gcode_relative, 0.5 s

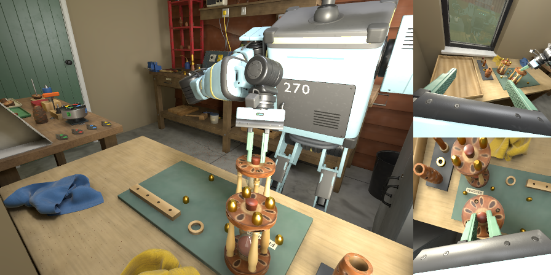R 507 -10 961, 31 14 -94, 42 -91 0, 21. L 297 481 1145, 87 -37 -32, -38 -92 3, 110. Base. Camera 962 191 1230, -72 -57 -40, -62 79 -1

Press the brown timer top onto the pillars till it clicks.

T1 G91 G1 X0.2 Y0.3 Z-13.3 A0.0 B0.0 C0.0 S0.2
